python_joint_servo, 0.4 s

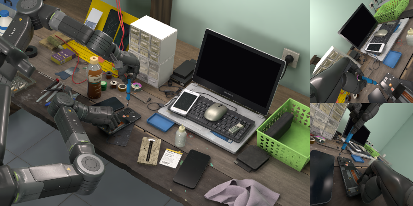R joints 84 -20 -91 88 8 -105 96, 471 231 18, 42 7 -91, 91 -2 42, 0, tips 21 44 80, 17 46 124, 6 43 74, -10 40 66, -22 38 60. L joints -35 116 59 115 67 -78 72, 541 351 138, 4 9 -100, -93 -37 -7, 2, tips 17 -34 123, 16 -57 125, 7 -45 62, -10 -43 56, -22 -42 51. Torso joints 130. Camera 329 -1141 1264, 16 76 -63, 99 -15 7
right.servo_j([1.459, -0.346, -1.582, 1.530, 0.136, -1.827, 1.682])
right.gripper.move(0.000)
right.move_thumb(0.021, 0.044, 0.080)
right.move_index(0.017, 0.046, 0.124)
right.move_middle(0.006, 0.043, 0.074)
right.move_ring(-0.010, 0.040, 0.066)
right.move_little(-0.022, 0.038, 0.060)
left.servo_j([-0.617, 2.020, 1.026, 2.015, 1.174, -1.354, 1.250])
left.gripper.move(0.002)
left.move_thumb(0.017, -0.034, 0.123)
left.move_index(0.016, -0.057, 0.125)
left.move_middle(0.007, -0.045, 0.062)
left.move_ring(-0.010, -0.043, 0.056)
left.move_little(-0.022, -0.042, 0.051)
torso.move(0.130)

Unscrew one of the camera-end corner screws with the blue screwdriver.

right.servo_j([1.460, -0.348, -1.582, 1.529, 0.136, -1.827, 1.681])
right.move_index(0.017, 0.047, 0.124)
right.move_middle(0.006, 0.044, 0.074)
right.move_little(-0.022, 0.038, 0.061)
left.servo_j([-0.717, 2.367, 1.023, 1.771, 1.355, -1.844, 2.015])
left.gripper.move(0.000)
left.move_thumb(0.019, -0.055, 0.115)
left.move_index(0.021, -0.034, 0.114)
left.move_middle(0.006, -0.045, 0.063)
left.move_ring(-0.011, -0.044, 0.055)
torso.move(0.129)
